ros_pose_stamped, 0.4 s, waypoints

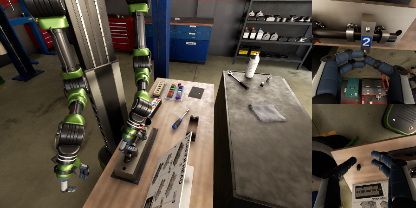R 442 -432 942, 0 1 -100, -43 90 1, 35, tips 0 -27 146, 12 25 147, -12 25 147. L 407 -183 932, -31 -21 -93, 50 -86 3, 0, tips 0 9 129, 12 -9 131, -12 -3 128. Base. Camera 907 -402 1599, -59 52 -62, 68 73 -2
right_pose: {position: {x: 0.4417, y: -0.4318, z: 0.9417}, orientation: {x: -0.218, y: 0.976, z: 0.003, w: 0.000}}
right_gripper: {position: 0.0345}
right_thumb: {thumb_x: 0.0000, thumb_y: -0.0266, thumb_z: 0.1456}
right_index: {index_x: 0.0115, index_y: 0.0251, index_z: 0.1467}
right_middle: {middle_x: -0.0115, middle_y: 0.0250, middle_z: 0.1467}
left_pose: {position: {x: 0.4072, y: -0.1828, z: 0.9320}, orientation: {x: 0.949, y: 0.253, z: -0.179, w: 0.063}}
left_gripper: {position: 0.0000}
left_thumb: {thumb_x: 0.0000, thumb_y: 0.0090, thumb_z: 0.1287}
left_index: {index_x: 0.0115, index_y: -0.0089, index_z: 0.1310}
left_middle: {middle_x: -0.0115, middle_y: -0.0027, middle_z: 0.1283}
base: {forward: 0.0000, left: 0.0000, turn_left: 0.000}

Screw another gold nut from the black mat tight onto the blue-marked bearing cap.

right_pose: {position: {x: 0.4415, y: -0.4320, z: 0.9417}, orientation: {x: -0.218, y: 0.976, z: 0.003, w: 0.000}}
right_gripper: {position: 0.0348}
right_thumb: {thumb_x: 0.0000, thumb_y: -0.0271, thumb_z: 0.1458}
right_index: {index_x: 0.0115, index_y: 0.0252, index_z: 0.1466}
right_middle: {middle_x: -0.0115, middle_y: 0.0251, middle_z: 0.1466}
left_pose: {position: {x: 0.4072, y: -0.1843, z: 0.9304}, orientation: {x: 0.948, y: 0.254, z: -0.181, w: 0.059}}
left_thumb: {thumb_x: 0.0000, thumb_y: 0.0041, thumb_z: 0.1258}
left_index: {index_x: 0.0115, index_y: -0.0028, index_z: 0.1277}
left_middle: {middle_x: -0.0115, middle_y: -0.0027, middle_z: 0.1281}
base: {forward: 0.0000, left: -0.0001, turn_left: 0.000}
